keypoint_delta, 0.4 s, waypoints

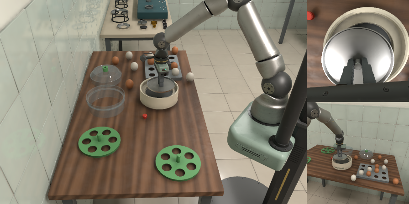R 40 757 1179, 0 100 0, -21 1 98, 15. Base. Camera 872, 0 60 80, 100 0 0

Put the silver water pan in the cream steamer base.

R492514520498500504500500496 B500500500
